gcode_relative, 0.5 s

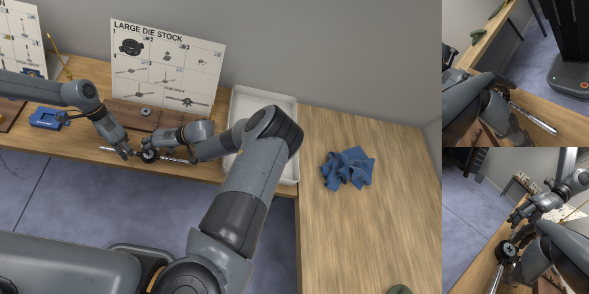R 499 -33 53, 0 22 -98, -7 97 22, 57, tips 17 10 124, 27 84 125, 6 84 125, -13 40 67. L 485 115 62, 9 2 -100, 49 87 6, 96, tips 17 13 122, 29 -106 123, 6 -107 125, -13 -40 67. Base. Camera 112 -178 882, 48 -8 -87, 15 -97 18

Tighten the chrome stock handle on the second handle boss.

T1 G91 G1 X6.9 Y-1.1 Z-20.5 A2.1 B-0.5 C12.4 S57.4
T2 G91 G1 X4.8 Y0.2 Z10.3 A-1.6 B-4.6 C26.4 S96.0
